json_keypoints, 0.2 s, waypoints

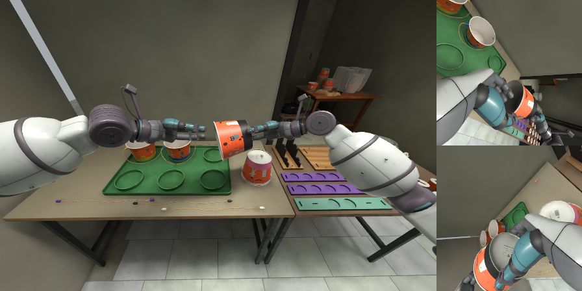R 739 -115 1114, -11 99 -9, 75 2 -66, 112, tips 20 -10 153, 30 124 156, 6 122 155. L 664 62 1166, 10 -99 -10, -73 -15 67, 40, tips 21 -28 153, 34 -88 154, 9 -88 154. Base. Head 0 35. Camera 222 0 1415, 82 0 -57, 0 -100 0
{"right": {"points": [752.8, -233.9, 1124.8, 689.2, -116.9, 1157.1, 789.1, -113.6, 1070.2], "thumb": [20.4, -9.9, 153.0], "index": [30.5, 123.6, 155.5], "middle": [6.1, 122.2, 155.0]}, "left": {"points": [651.5, 181.0, 1178.2, 642.0, 57.9, 1186.0, 685.9, 66.6, 1146.1], "thumb": [21.4, -27.8, 153.1], "index": [33.7, -87.9, 154.5], "middle": [9.2, -88.4, 154.4]}, "base": [0.0, 0.0, 0.000], "head": [0.002, 0.610]}

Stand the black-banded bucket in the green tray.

{"right": {"points": [732.4, -225.0, 1110.9, 688.4, -104.9, 1149.6, 776.0, -105.2, 1070.9], "thumb": [20.5, -1.9, 155.0], "index": [30.2, 120.9, 156.8], "middle": [6.4, 118.2, 155.2]}, "left": {"points": [651.4, 181.0, 1178.1, 641.9, 57.9, 1186.2, 686.1, 66.7, 1145.9], "thumb": [21.6, -27.3, 153.4], "index": [33.4, -88.2, 155.2], "middle": [9.2, -88.7, 154.9]}, "base": [0.0, 0.1, 0.000]}
